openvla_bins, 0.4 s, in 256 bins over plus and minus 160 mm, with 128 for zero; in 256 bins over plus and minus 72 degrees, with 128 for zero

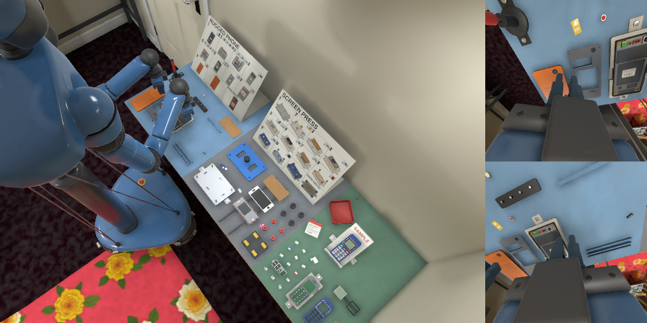R -254 -207 1529, -1 40 92, 46 81 -35, 13. L -393 -350 1607, 0 40 92, 22 90 -39, 16. Base. Camera 1407, 0 -40 -92

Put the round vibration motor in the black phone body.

154 188 101 127 138 149 34 198 147 132 128 157 194 42 128 128 128
